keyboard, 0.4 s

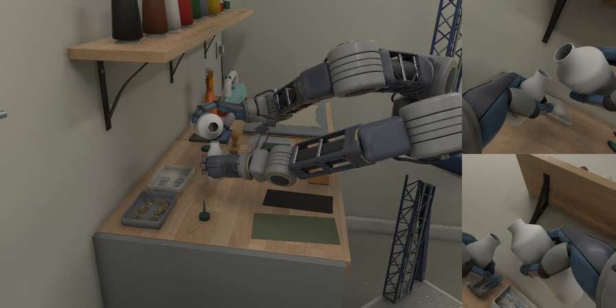R -66 354 975, -69 62 -37, -66 -75 -2, 51, tips 14 8 104, 17 72 105, 3 72 105, -11 72 102. L -55 420 931, -40 27 88, 91 0 41, 0, tips 14 -23 105, 17 -31 91, 4 -32 89, -9 -38 97. Camera 542, 0 40 92, 100 0 0

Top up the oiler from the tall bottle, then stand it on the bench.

R> a5 r5 w18 k13 e2 l2 x14 L> d4 f14 w12 i2 q1 j1
